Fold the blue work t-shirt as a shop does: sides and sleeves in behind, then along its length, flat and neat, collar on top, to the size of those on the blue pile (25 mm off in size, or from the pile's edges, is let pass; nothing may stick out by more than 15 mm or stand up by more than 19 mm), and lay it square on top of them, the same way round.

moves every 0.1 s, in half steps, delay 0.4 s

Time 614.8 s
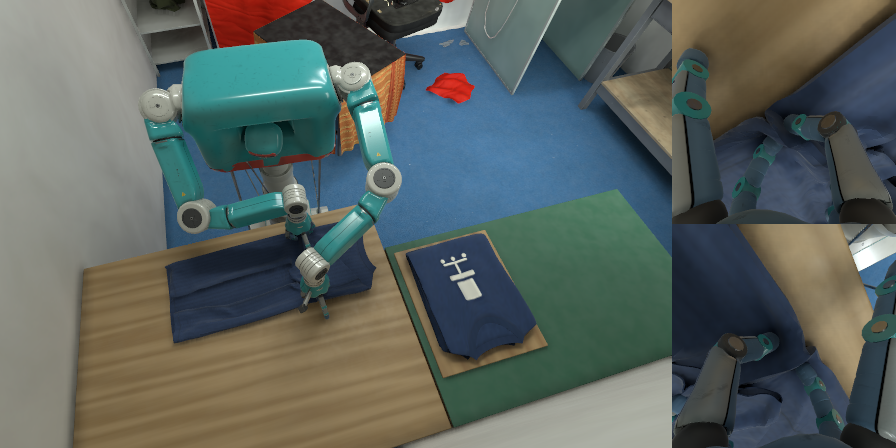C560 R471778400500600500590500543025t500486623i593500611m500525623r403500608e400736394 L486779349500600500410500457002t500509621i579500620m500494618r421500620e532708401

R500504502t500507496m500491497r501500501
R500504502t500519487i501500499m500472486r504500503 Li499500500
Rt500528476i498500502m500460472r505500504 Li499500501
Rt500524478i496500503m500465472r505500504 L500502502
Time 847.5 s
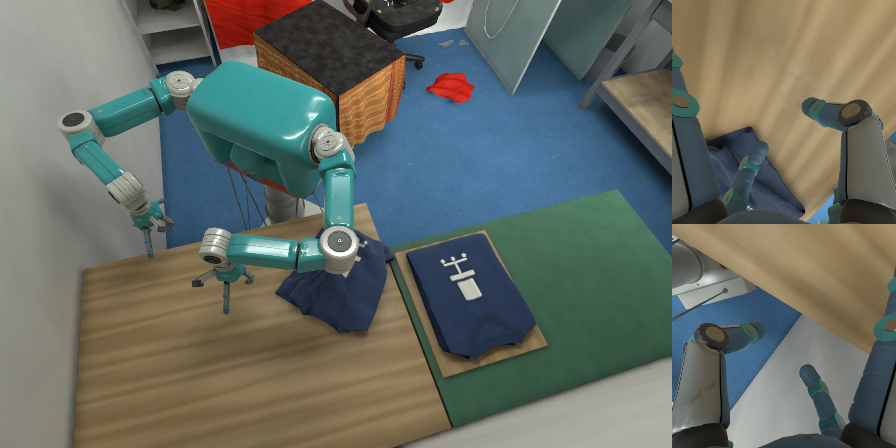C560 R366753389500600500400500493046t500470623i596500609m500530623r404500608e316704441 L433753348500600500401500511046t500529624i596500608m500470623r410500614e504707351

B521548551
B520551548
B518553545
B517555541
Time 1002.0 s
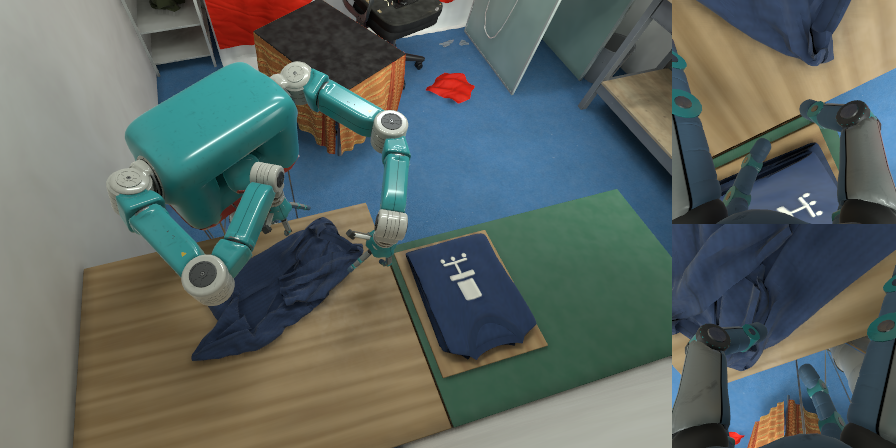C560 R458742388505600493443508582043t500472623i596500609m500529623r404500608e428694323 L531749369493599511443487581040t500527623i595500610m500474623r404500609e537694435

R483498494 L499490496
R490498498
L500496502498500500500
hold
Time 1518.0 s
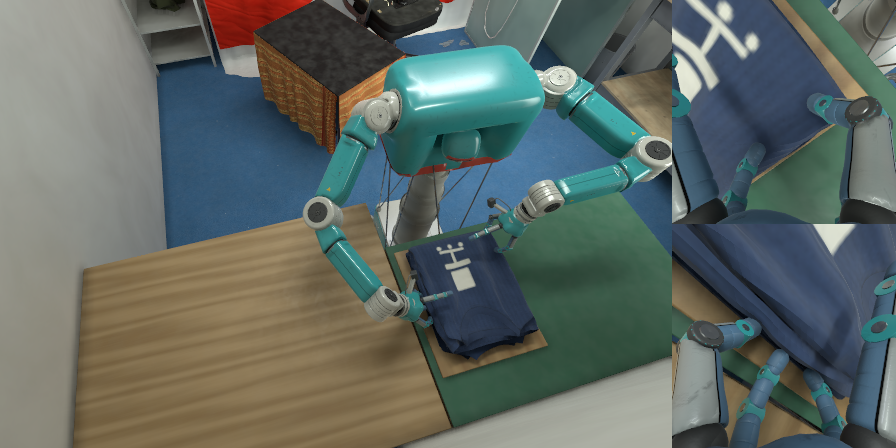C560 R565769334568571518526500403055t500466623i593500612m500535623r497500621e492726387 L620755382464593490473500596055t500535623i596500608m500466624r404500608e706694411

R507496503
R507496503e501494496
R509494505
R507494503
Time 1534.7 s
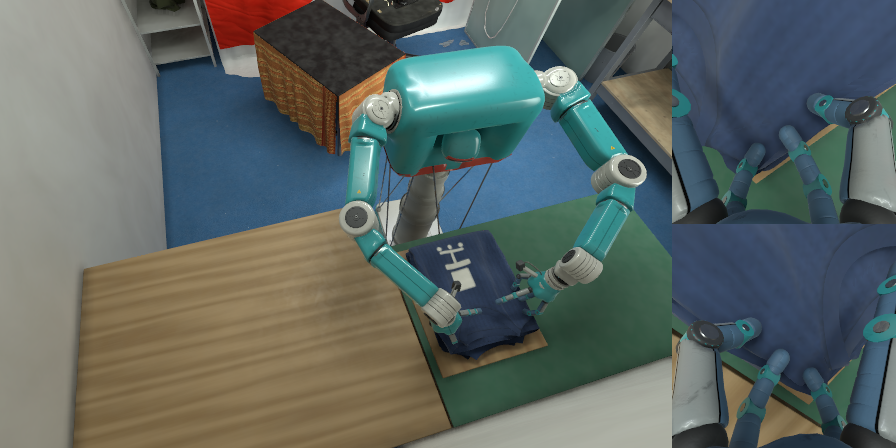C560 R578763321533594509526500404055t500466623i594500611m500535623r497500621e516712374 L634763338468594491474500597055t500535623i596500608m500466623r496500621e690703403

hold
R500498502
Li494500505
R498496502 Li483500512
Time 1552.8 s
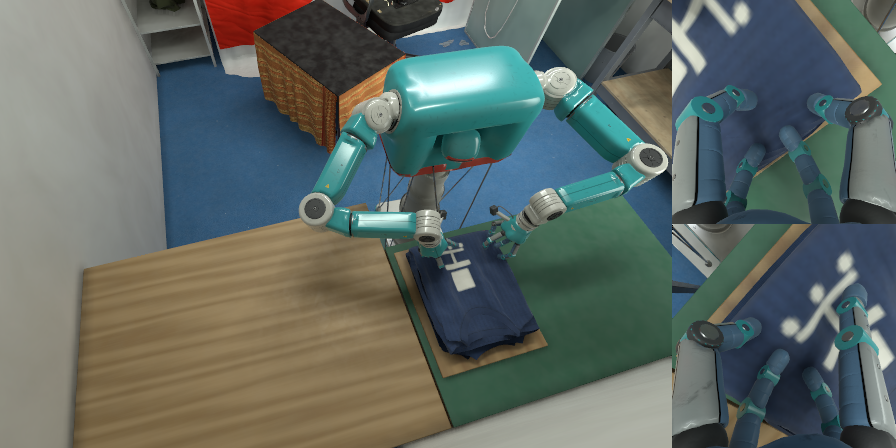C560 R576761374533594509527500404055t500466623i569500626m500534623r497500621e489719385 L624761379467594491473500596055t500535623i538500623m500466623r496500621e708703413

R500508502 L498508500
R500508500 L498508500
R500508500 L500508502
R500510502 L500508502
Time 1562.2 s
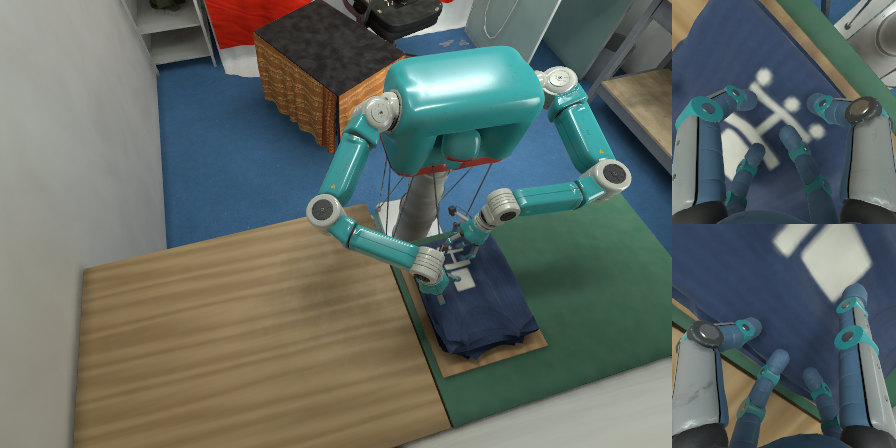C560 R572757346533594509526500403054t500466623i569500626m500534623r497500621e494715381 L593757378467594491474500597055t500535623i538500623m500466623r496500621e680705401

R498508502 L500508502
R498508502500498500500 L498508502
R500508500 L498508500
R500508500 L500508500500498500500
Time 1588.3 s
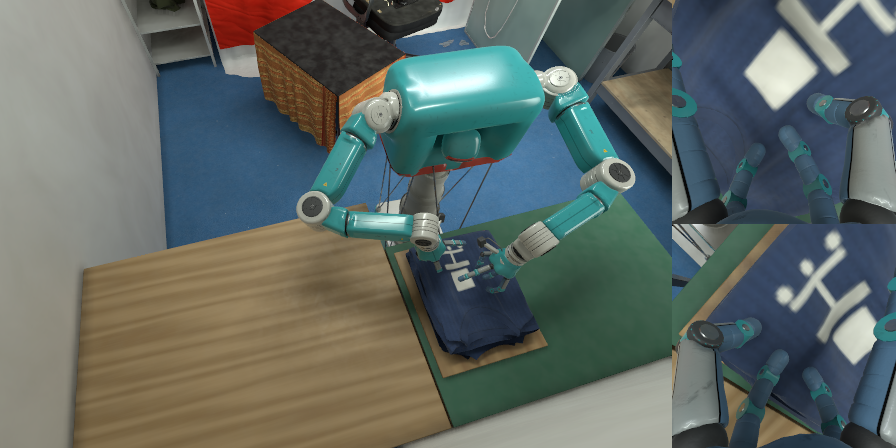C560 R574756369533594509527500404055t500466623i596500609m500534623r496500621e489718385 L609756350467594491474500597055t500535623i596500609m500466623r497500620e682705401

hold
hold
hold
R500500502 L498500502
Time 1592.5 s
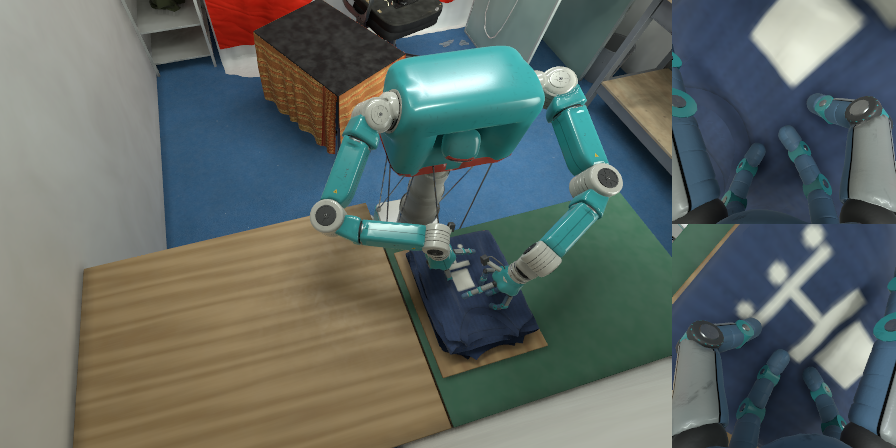C560 R582764366533594509527500404055t500466623i596500609m500534623r497500620e496723383 L612764342467594491473500596055t500535623i596500609m500466623r497500620e677709401

R498486502
L498492502
hold
L500498502
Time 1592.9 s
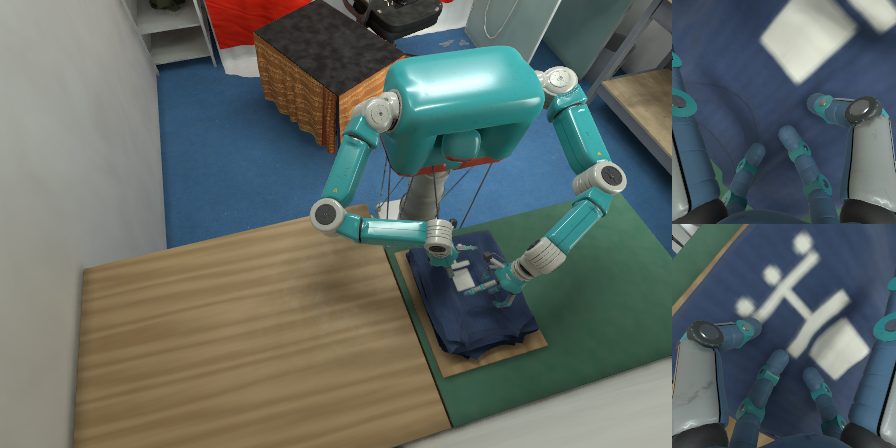C560 R582759366533594509527500404055t500466623i596500609m500535623r496500621e496721382 L612759342467594491473500596055t500535623i596500609m500466623r497500620e678707401

R498496502 L503498508
R497494505 L504496516
R495492507 L506492525
R491492509 L510492537
R489490510 L515490546
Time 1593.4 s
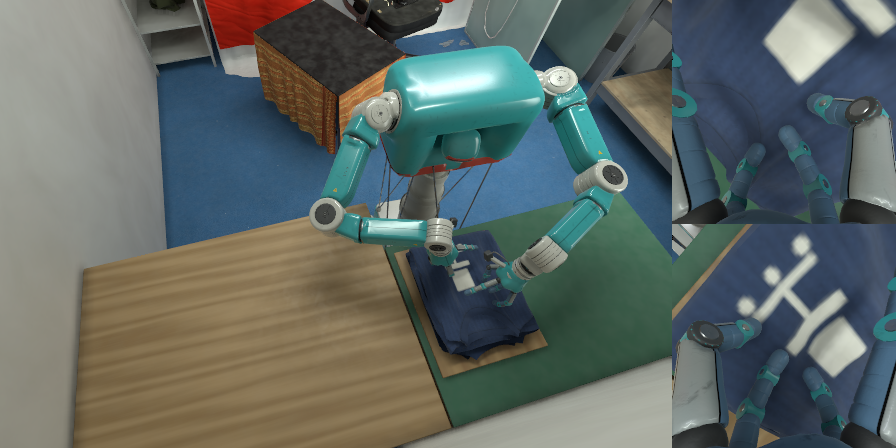C560 R582758366533594509527500404055t500466623i596500609m500535623r496500621e496720382 L612758342467594491473500596055t500535623i596500609m500466623r497500620e678706400

R487490510 L516490554
R488492512 L517492556
R486494512 L517494556
R486494512 L517496556
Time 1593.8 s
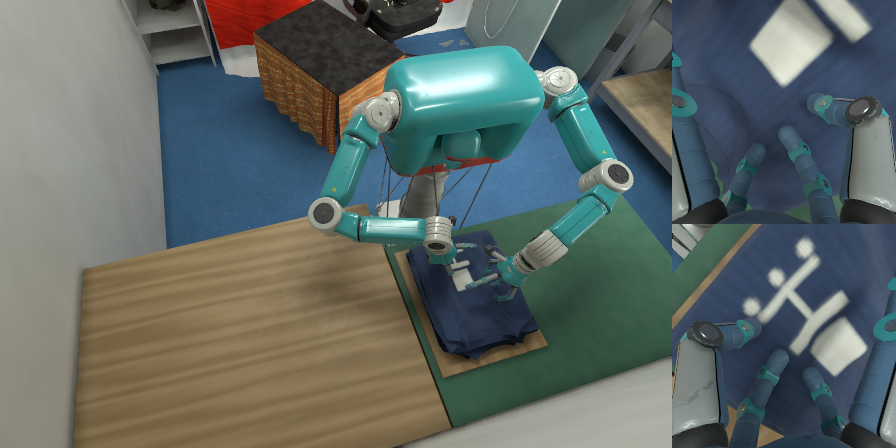C560 R581757368533594509527500404055t500466623i596500609m500535623r496500621e495720383 L613757347467594491473500596055t500535623i596500609m500466623r497500620e684706402

R488496512 L517498556
R488498512 L517498556
R488500512 L517500556
R488500512 L515500556e533498519
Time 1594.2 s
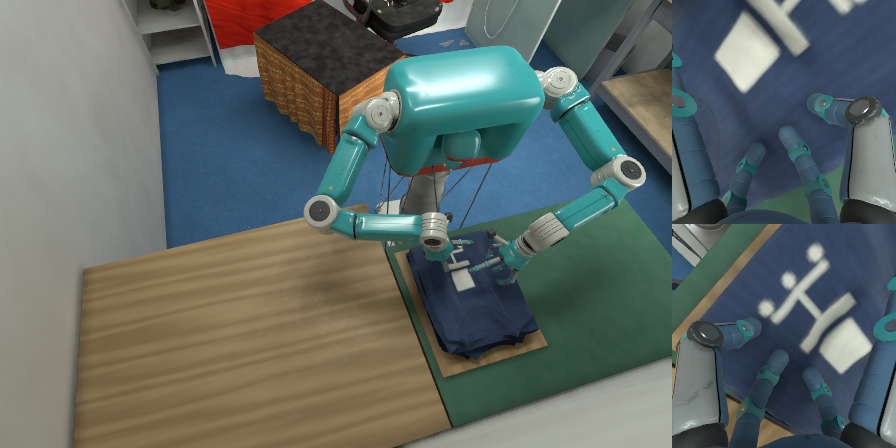C560 R578756370533594509527500404055t500466623i596500609m500535623r496500621e492719384 L617756359467594490473500596055t500535623i596500609m500466623r497500620e694707405

R488500512 L514502554e531496518
R489502510 L513502549
R491502507 L510502539
R493500505 L508500525
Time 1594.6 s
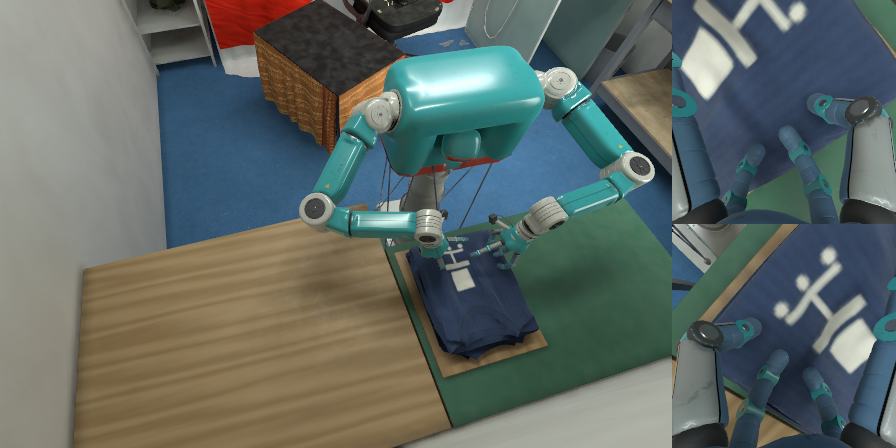C560 R575756372533594509527500404055t500466623i596500609m500535623r496500621e489719385 L620756371467594490473500596055t500535623i596500609m500466623r497500620e702708410

R495500505 L504500516
R498500502
L501498504
L500498502
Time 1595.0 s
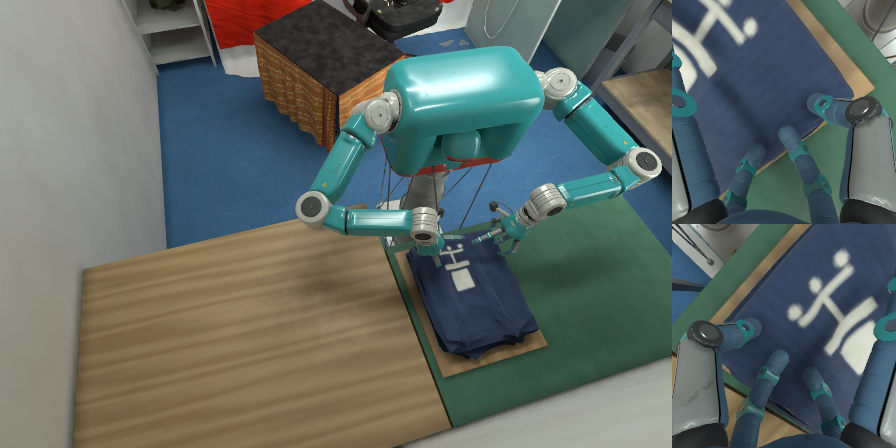C560 R573757374533594509527500404055t500466623i596500609m500535623r496500621e486719387 L623757381467594490473500596055t500535623i596500609m500466623r497500620e708708413

hold
R500498502
R500502502 L500502500
R500506502 L500506500
R500508502 L498508502
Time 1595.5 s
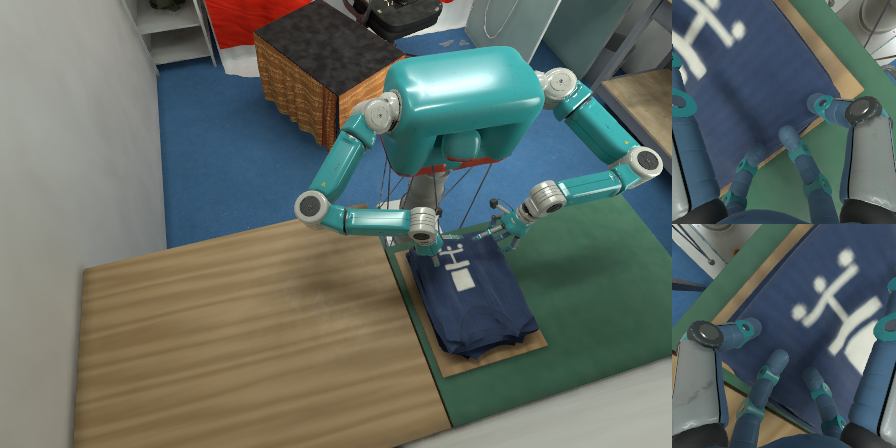C560 R573757374533594509527500404055t500466623i596500609m500535623r496500621e486720387 L624757383467594491473500596055t500535623i596500609m500466623r497500620e709708414

R500508502 L498508502
R498508502 L500508502500502500500
R498508502 L500508500
R500510502 L498508500
R500510502 L498508502
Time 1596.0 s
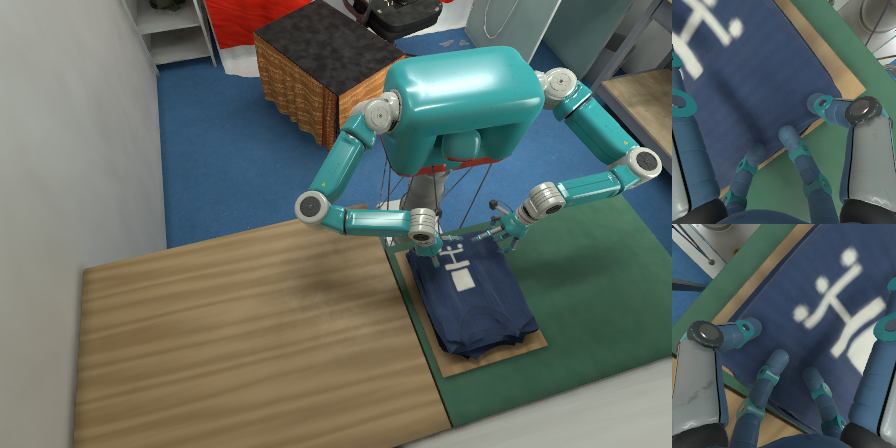C560 R573759374533594509527500404055t500466623i596500609m500535623r496500621e486721388 L624759383467594491473500596055t500535623i596500609m500466623r497500620e708709414

R500508502 L500510502
R498508502 L500510502
R498508500 L500508502
R500508500 L500508502
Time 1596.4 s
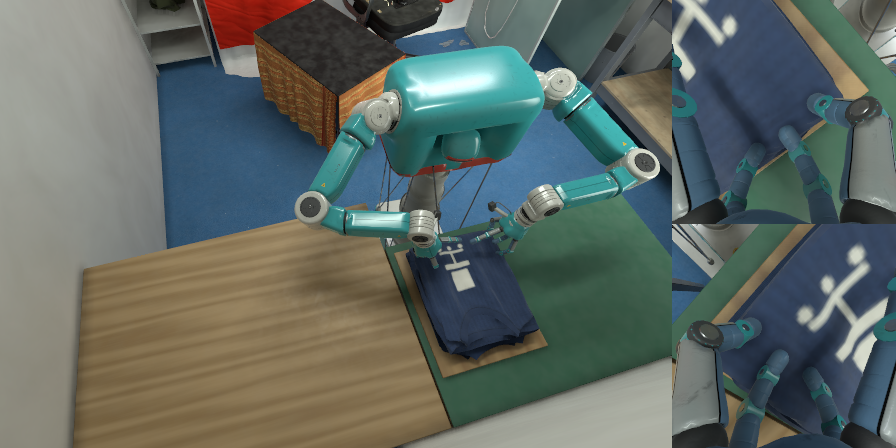C560 R573762374533594509527500404055t500466623i596500609m500535623r496500621e486722388 L624761383467594491474500597055t500535623i596500609m500466623r497500620e708710415

R500508502 L500508502
R500508502 L500508500
R500510502 L500510500
R500512502502500500500 L500512502
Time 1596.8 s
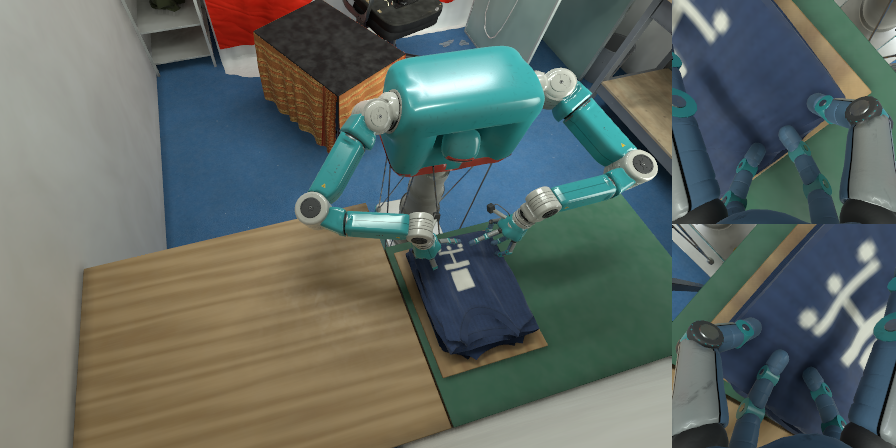C560 R572764374533594509527500404055t500466623i596500609m500535623r496500621e486723389 L624764383467594491474500597055t500535623i596500609m500466623r497500620e708712415

R500498500500500500500 L500498500500500500500
hold
L500500500
hold
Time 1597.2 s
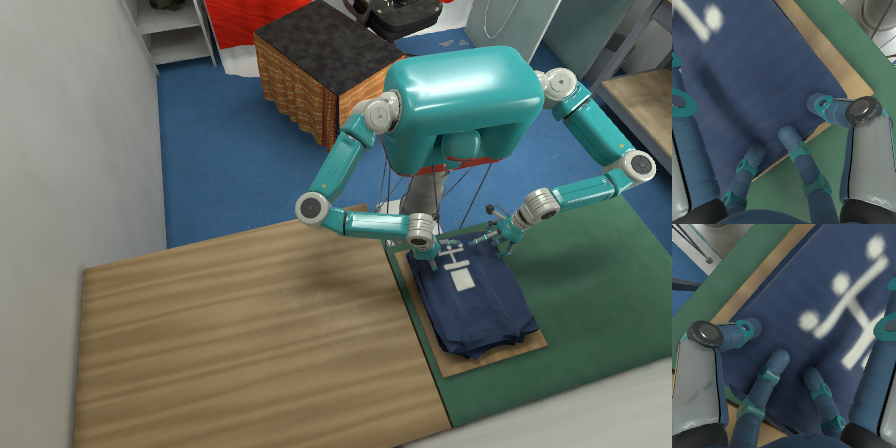C560 R573766374533594508526499404054t500466623i596500609m500534623r497500620e486724389 L624766383467594491474500597055t500535623i596500609m500466623r497500620e708713415

hold
hold
R500500502502500502500 L500500502502500500500
hold
hold
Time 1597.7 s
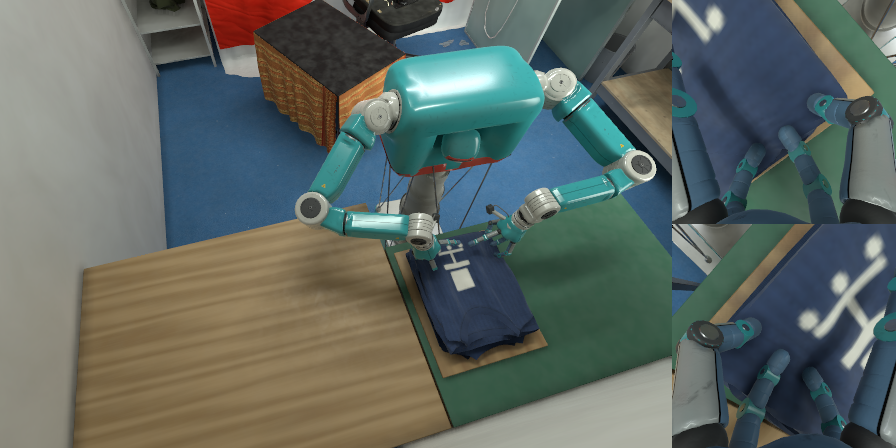C560 R573765374533594508526499404054t500466623i596500609m500534623r498500620e486724389 L624765383467594491474501597055t500535623i596500609m500466623r497500620e708713415

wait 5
R498498502
R498490502 L500490502
R500478502 L500478502
R500472500 L500472500
R500470500 L500470500
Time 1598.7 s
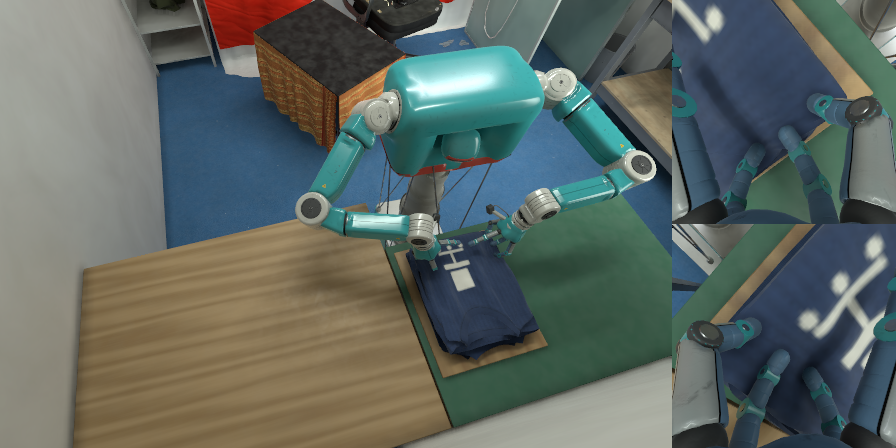C560 R573765374533594509527500404054t500466623i596500609m500534623r498500620e486723389 L624765383467594491474500597055t500535623i596500609m500466623r497500620e708712415

R500470502 L500470502
R500472502 L500472502
R500482502 L500482502
hold
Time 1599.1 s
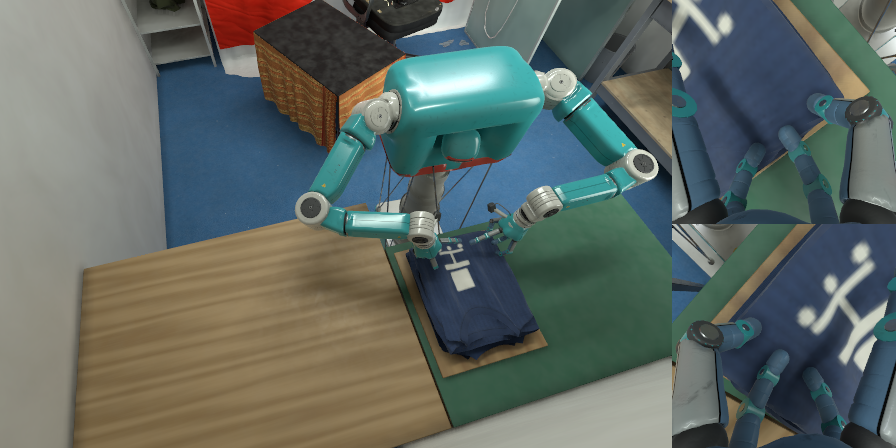C560 R573762374533594509526500404055t500466623i596500609m500535623r497500621e486722388 L624762383467594491474500597055t500535623i596500609m500466623r497500620e708711415

hold
R496492501 L500492502
R492486499 L500486502
R487478496 L498476502
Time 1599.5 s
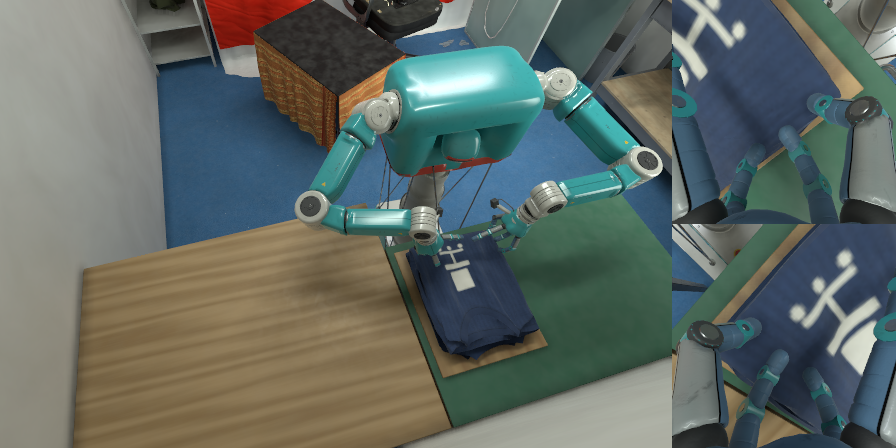C560 R573757374533594509527500404055t500466623i596500609m500535623r496500621e486719387 L624757383467594491474500597055t500535623i596500609m500466623r497500620e709708414

R481472495 L498468502
R479466493 L499462504
R479464495 L499462506498500500500
R484464498498500498500 L499464504494500499500
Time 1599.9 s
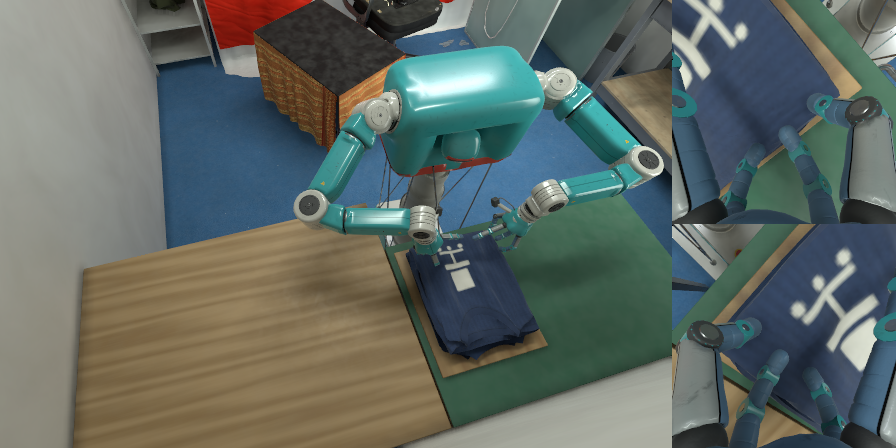C560 R571754374533594509527500404055t500466623i596500609m500535623r496500621e485718387 L624754383467594492474500597055t500535623i596500609m500466623r497500620e709707414

R490466501493500497500 L497468505492500499500
R492470503489500496500 L493470507488500500500
R494472503487500494500 L489472508486500498500
R494474503485500492500 L487474506486500498500
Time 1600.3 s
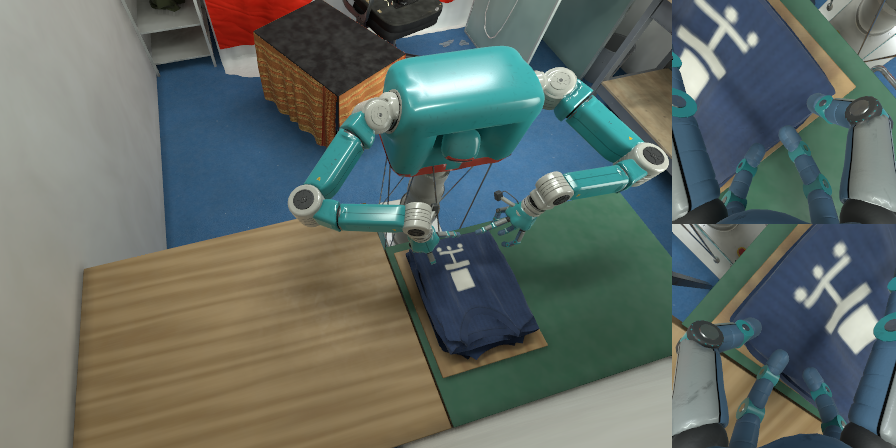C560 R567748372533594509527500404055t500466623i596500609m500535623r496500621e482714388 L624747384467594490474501597055t500535623i596500609m500466623r497500620e709703414

R497476505487500492500 L485478506486500498500
R497480505487500494500 L485482506486500498500
R499484504489498496500 L485486506488500500500
R498488502493500497500 L488490504492500499500
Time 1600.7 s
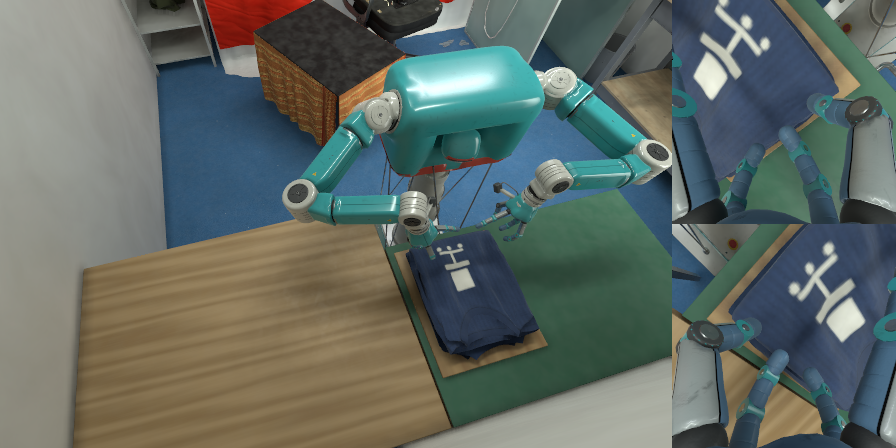C560 R566742372537593501526490404055t500466623i596500609m500535623r496500621e479711389 L622741385468593482474510596055t500535623i596500609m500466623r497500620e709700413

R498492502496500499500 L494494503
L498498502498500500500
L498498502
hold
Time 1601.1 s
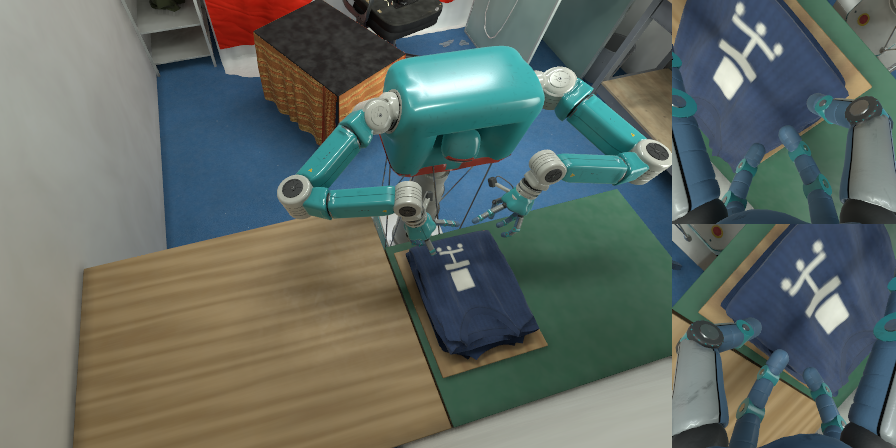C560 R565738373541591493526481405055t500466623i596500609m500535623r496500621e476709392 L618738386469591473474519595055t500535623i596500609m500466623r497500620e706698411

hold
R500498500t500491500m500509500r453500509 L500496500t500509500m500491500r452500509
R500496498t500483500m500517500r408500488 L502496500t500517500m500483500r407500488
R501494496502500500500t500476500m500524500r421500488 L502494498502500500500t500524500m500476500
R501492496t500473500m500527500r448500479 L503492495504500501500t500526500m500473500r451500482
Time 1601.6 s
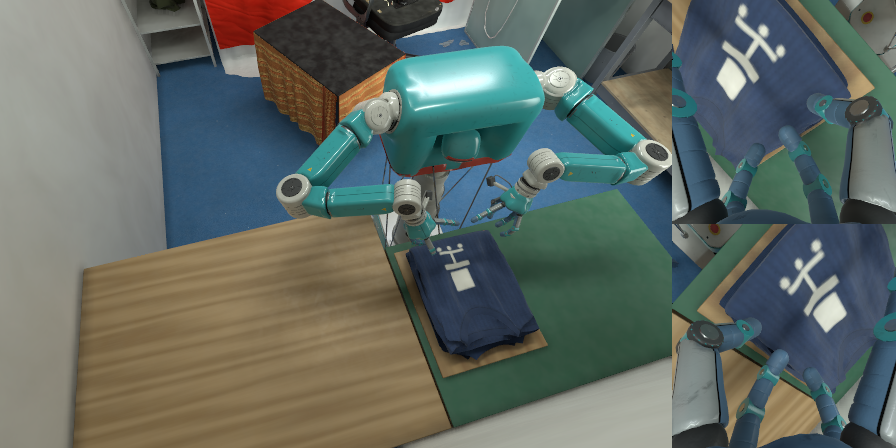C560 R565738373541591492526480406055t500466623i596500609m500535623r496500621e475709392 L618738386469591472474521594055t500535623i596500609m500466623r497500620e706697410

R501490494504500501500t500479500m500524499r481500488 L505490491504500501500t500521500m500476499
R500488490506500501500t500488500m500515499r491500493 L505488491506500501500t500512500r492500494
R500486486507500503500t500494499r495500496 L506486489506500501500t500506500m500493499
R500486486507500503500t500497500r496500497 L508486487506500501500
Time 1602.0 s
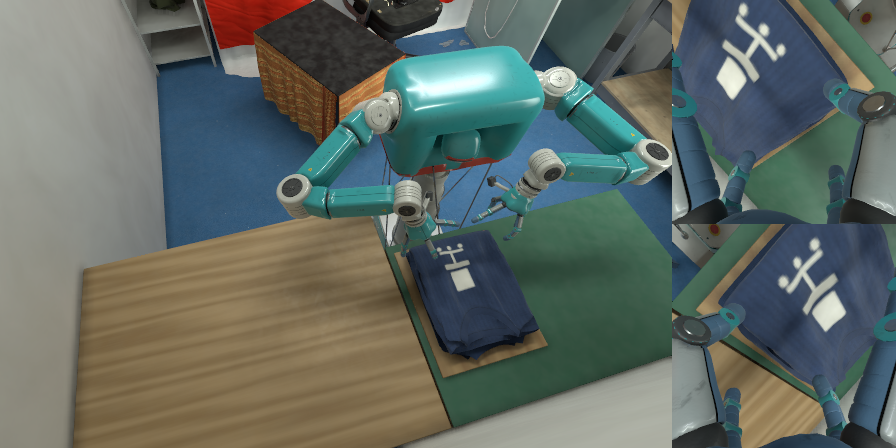C560 R565737372541591493526480405103t500441624i596500609m500557624r415500616e475708391 L618737385468591473474519595103t500559623i596500609m500443624r412500615e706697411

R502486486509500503500 L508486487509500503500
R502484486508500501500 L506484487509500503500
R502484486508500501500 L506484487509500503500
R502484484509500503500 L508484487509500503500
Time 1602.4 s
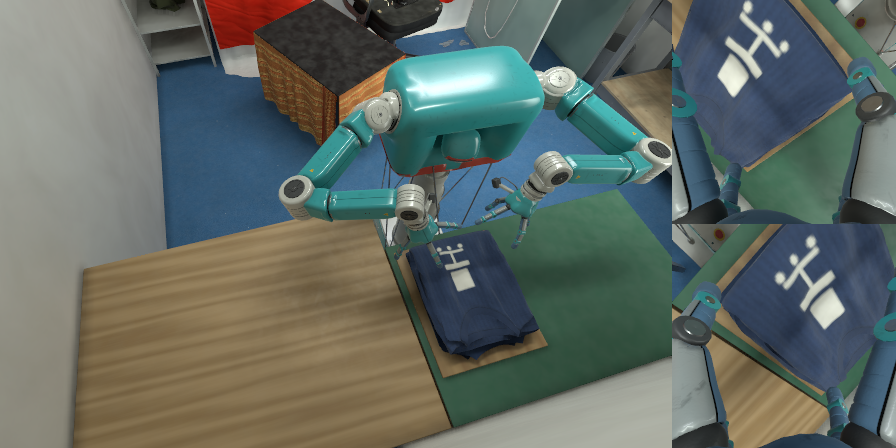C560 R565735369540592497526485405126t500428623i596500609m500572623r406500610e477708390 L620735383468592477474515595126t500572623i596500609m500427623r404500609e706696411

R502484484509500503500 L508484487508500501500
R502484484507502503500 L508484487508500501500
R502484486507502503500 L506484487509500503500
R502484486509500503500 L508486487509500503500
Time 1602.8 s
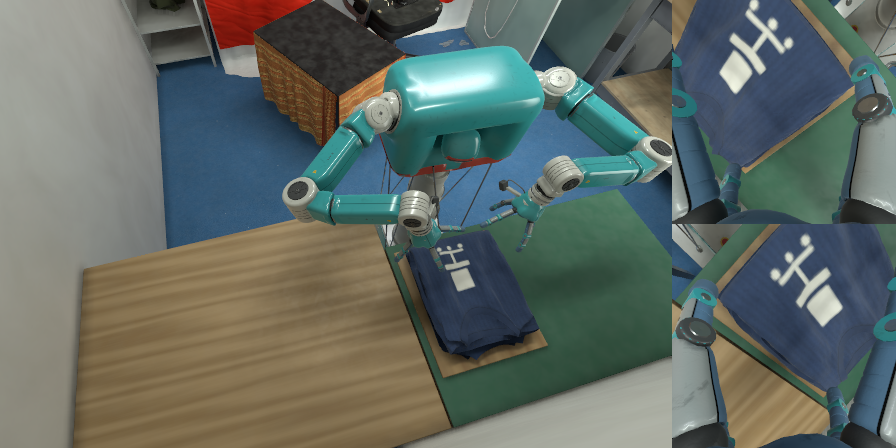C560 R566732366539592503527492404126t500427623i596500609m500573623r403500608e480706387 L621732380465592483474508596126t500573623i596500609m500427623r404500609e707695411

R502484486508500501500 L508486487508500501500
R502484484508500501500 L506484487508500501500
R500484484509500503500 L506484487509500503500
R500486486507500503500 L508484487509500503500
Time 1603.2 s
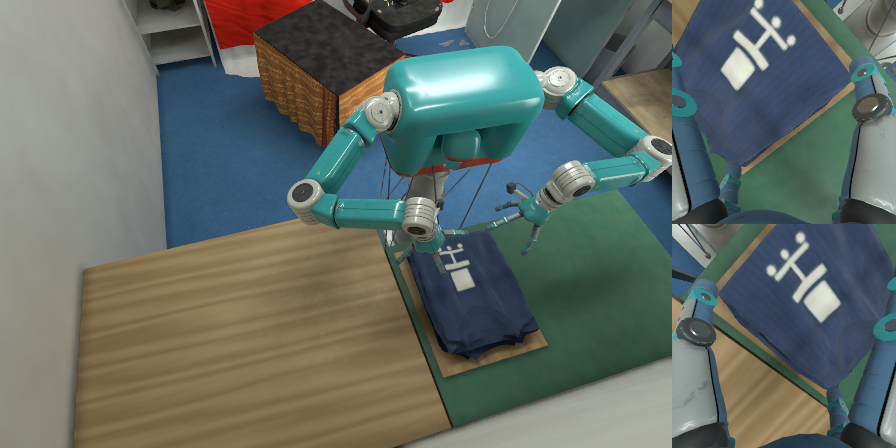C560 R566729362537593508526498404126t500427623i596500609m500573623r403500608e483705384 L623729376464593489474501596126t500573623i596500609m500427623r404500609e707694411

R502486486507500503500 L508484487506500501500
R502486486507500503500 L506484487506500501500
R502484488506500501500 L506486489506500501500
R500488490506500501500 L507488491506500501500
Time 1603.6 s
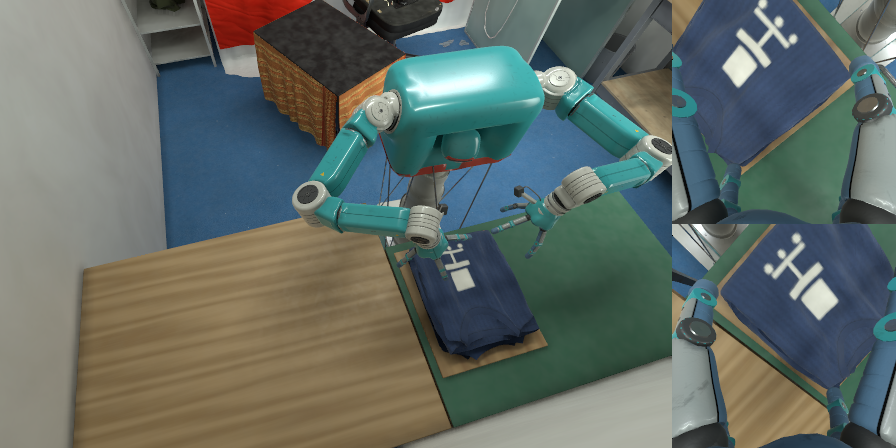C560 R566727358535592515526505404126t500427623i596500609m500573623r403500608e487703382 L625727373462593495474494596126t500573623i596500609m500427623r404500609e706693411

R501490492504500501500 L505490493504500501500
R499492494504500501500 L503492495504500501500
R499492496 L502494498
L500494498
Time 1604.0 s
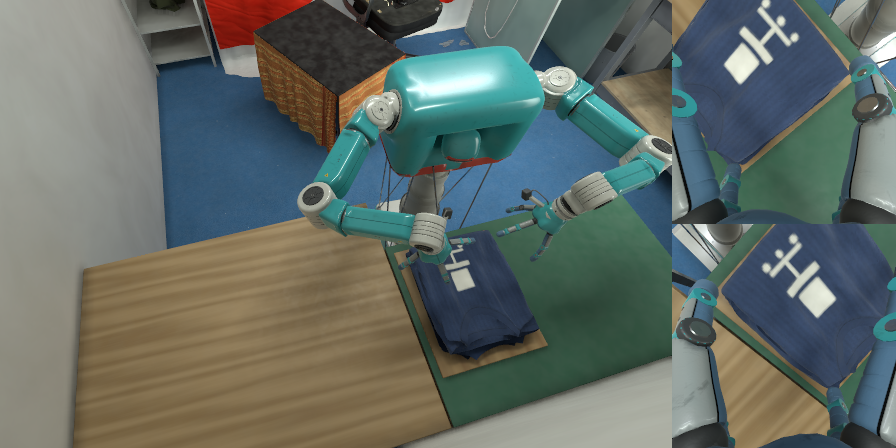C560 R567724355534592520526511404126t500427623i596500609m500573623r403500608e490701380 L627724370462592500474489596126t500573623i596500609m500427623r404500609e705692410

hold
hold
hold
R499496504 L499496506
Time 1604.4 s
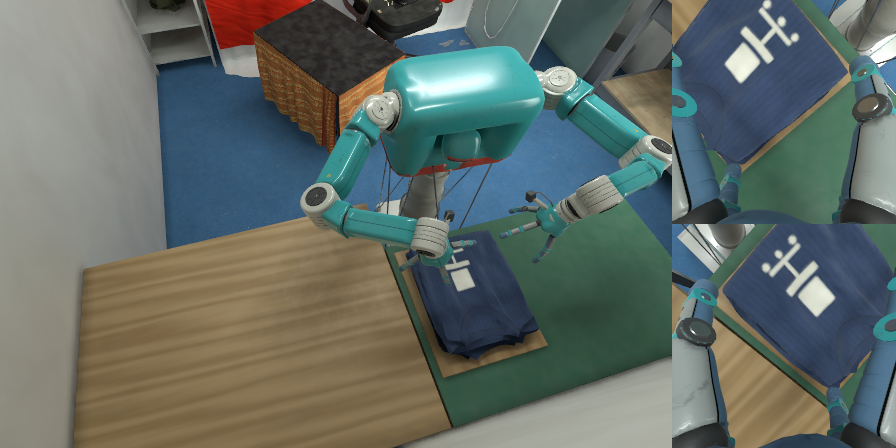C560 R567723354533592522526514405126t500427623i596500609m500573623r403500608e492700379 L627723369461592503474486596126t500573623i596500609m500427623r404500609e704692409

R497494509498500500500 L500496510
R494492515496500499500 L498492516496500499500
R491490522494500499500 L497490523494498499500e513488508
R488486528494500499500 L496486529494498499500
R486484530491500497500 L495484533491500497500
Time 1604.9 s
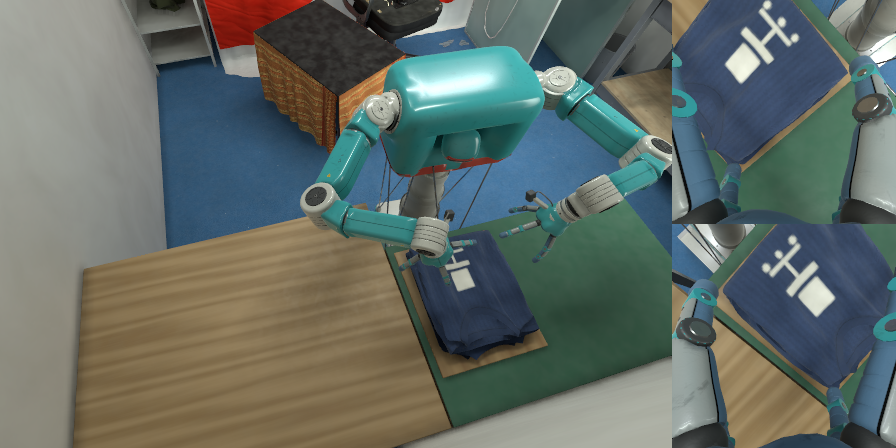C560 R567723354533592522526513404126t500427623i596500609m500573623r403500608e492700379 L627723369461592502474487596126t500573623i596500609m500427623r404500609e704692409

R485484533491500497500 L495484535490500498500
R483484535491500497500 L495484537491500497500
R485484535491500497500 L495484537491500497500
R485484533491500497500 L495484535491500497500
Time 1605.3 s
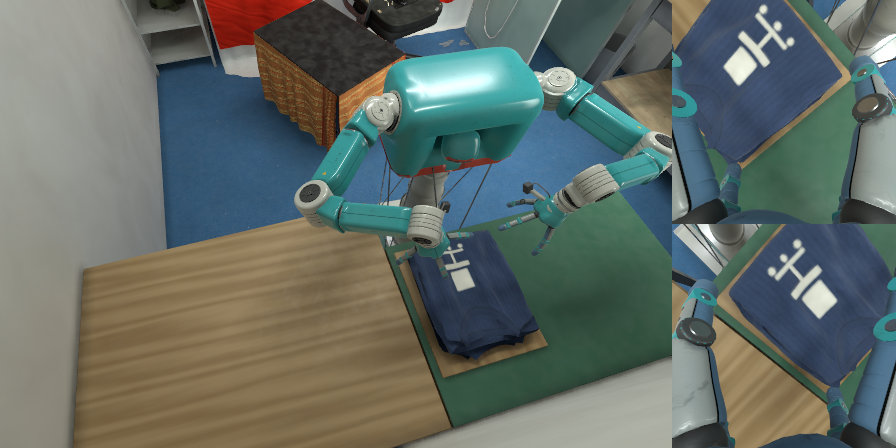C560 R565721359534592518526509404126t500427623i596500609m500573623r403500608e489700380 L627721374462592498473491596126t500573623i596500609m500427623r404500609e707690411

R485484533491500497500 L493484535491500497500
R487482532491500497500 L493484535491500497500
R487484532492500499500 L495484535490500498500
R487484532492500499500 L497486533490500500500
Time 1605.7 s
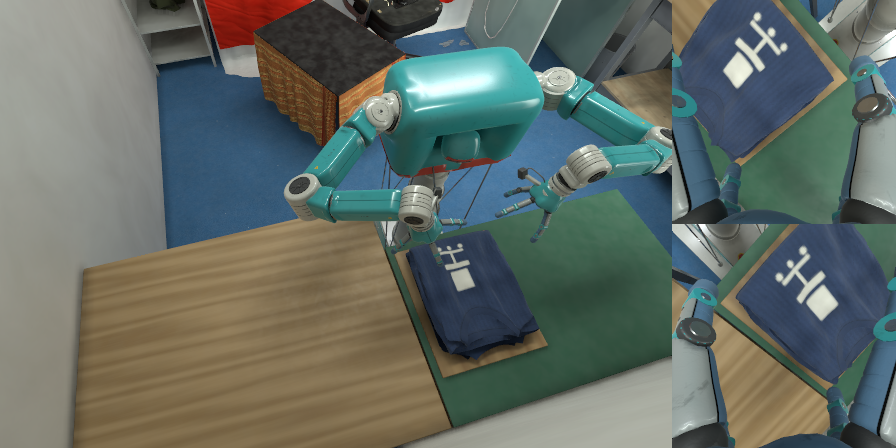C560 R561718366536593511526501404126t500427623i596500609m500573623r403500608e482699384 L625718382464593491473498596126t500573623i596500609m500427623r404500609e709687413

R486486528493500497500 L497488531494500499500
R489488524493500497500 L496488525496500499500
R492492515 L496490517496500499500
R496494511498500500500 L500494510
